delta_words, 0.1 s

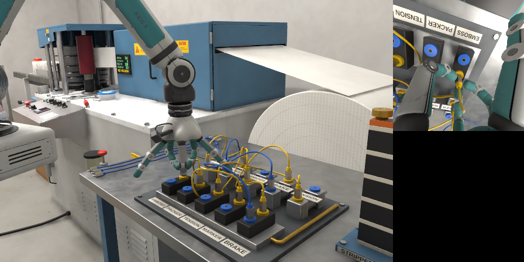R -44 320 804, 0 100 0, -5 0 100, 20, tips 0 -18 133, 113 -37 129, 11 14 133, -11 15 132, -112 -37 129. Base. Camera 1189, -1 26 97, 100 3 0

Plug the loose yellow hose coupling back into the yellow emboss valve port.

R up 10 near 1 close 1t500499500i500500500m500500500r500500500l500500500 B500500500
